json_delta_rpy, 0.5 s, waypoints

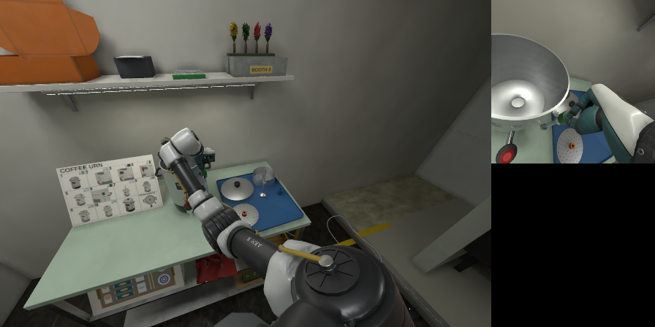R 610 -368 297, 2 -1 -100, 51 -86 2, 0, tips 15 38 125, 17 48 125, 7 44 69, -10 41 61, -21 40 55. Base. Head -46 35. Camera 57 -65 748, 56 -59 -58, -72 -69 1

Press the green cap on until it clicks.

{"arm": {"position": {"x": -7.4, "y": -16.7, "z": 11.8}, "rotation": {"roll": 0.5, "pitch": 1.2, "yaw": 0.2}, "grip": 0.04, "thumb": {"thumb_x": 0.1, "thumb_y": -6.6, "thumb_z": -0.1}, "index": {"index_x": -2.5, "index_y": 14.5, "index_z": 1.7}, "middle": {"middle_x": 0.0, "middle_y": 0.0, "middle_z": 4.1}, "ring": {"ring_x": 0.0, "ring_y": 0.0, "ring_z": 3.1}, "little": {"little_x": 0.0, "little_y": 0.0, "little_z": 1.5}}, "base": {"forward": 0.1, "left": 0.1, "turn_left": 0.0}, "head": {"pan": 0.1, "tilt": 0.0}}
